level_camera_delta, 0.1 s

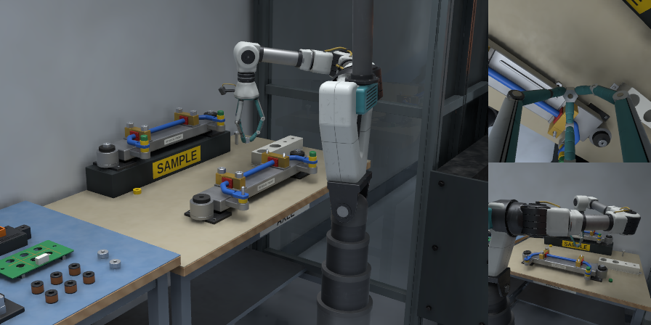R 8 673 2264, 0 100 1, 49 -1 87, 18, tips 0 -14 199, 14 9 200, -13 8 199. Base. Camera 1648, 0 32 95, 100 0 0

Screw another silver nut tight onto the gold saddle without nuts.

R526500493499441499485t500519493i475485489m524486489 B500500500
